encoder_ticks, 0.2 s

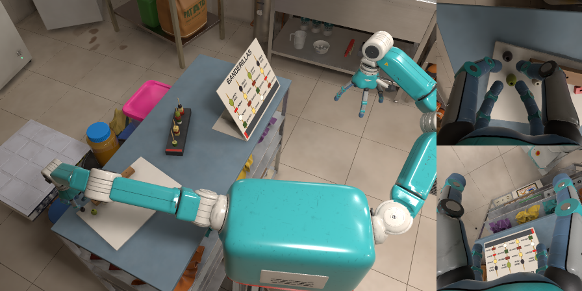R joints 116 55 -69 78 -62 115 146, 439 -205 435, 0 0 -100, 0 100 0, 126, tips 0 -73 123, 72 0 123, 0 72 123, -72 0 123. L joints 40 111 -98 55 -33 63 -37, 147 829 88, 2 0 -100, 89 46 1, 29, tips 0 21 123, 22 0 124, 0 -21 123, -21 0 123. Torso joints 482. Base. Camera -491 124 1313, 61 11 -78, 12 -99 -5
3366,2679,1268,2935,1340,3360,3710,126,0,-73,123,72,0,123,0,72,123,-72,0,123,2506,3315,929,2674,1676,2764,1631,29,0,21,123,22,0,124,0,-21,123,-21,0,123,482,0,0,2048

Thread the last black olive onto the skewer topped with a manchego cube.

3366,2679,1268,2935,1340,3360,3710,126,0,-73,123,72,0,123,0,72,123,-72,0,123,2484,3289,912,2666,1711,2734,1613,29,0,21,123,21,0,124,0,-21,123,-21,0,123,482,0,0,2048
